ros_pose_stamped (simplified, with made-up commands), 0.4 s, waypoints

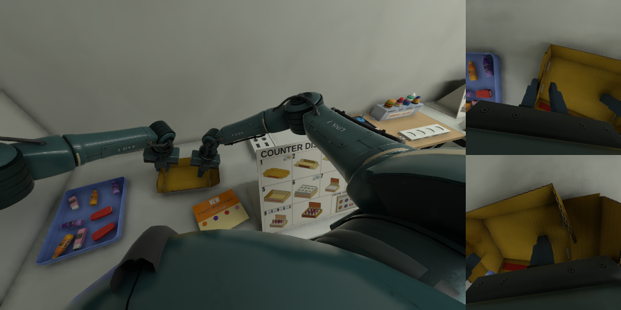R 528 -65 15, 10 34 -93, -27 -89 -36, 0. L 566 67 80, 23 26 -94, -23 -92 -31, 24. Base. Head -24 47. Camera 100 -32 571, 62 -28 -73, -41 -91 0
right_pose: {position: {x: 0.5280, y: -0.0654, z: 0.0145}, orientation: {x: -0.973, y: 0.144, z: -0.025, w: 0.180}}
right_gripper: {position: 0.0000}
left_pose: {position: {x: 0.5665, y: 0.0674, z: 0.0798}, orientation: {x: -0.975, y: 0.131, z: -0.101, w: 0.146}}
left_gripper: {position: 0.0236}
base: {forward: 0.0000, left: 0.0000, turn_left: 0.000}
head: {pan: -0.420, tilt: 0.822}

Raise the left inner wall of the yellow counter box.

right_pose: {position: {x: 0.5291, y: -0.0672, z: 0.0476}, orientation: {x: -0.971, y: 0.170, z: -0.015, w: 0.165}}
right_gripper: {position: 0.0001}
left_pose: {position: {x: 0.5730, y: 0.0877, z: 0.1163}, orientation: {x: -0.990, y: 0.119, z: -0.075, w: -0.008}}
left_gripper: {position: 0.0289}
head: {pan: -0.418, tilt: 0.821}
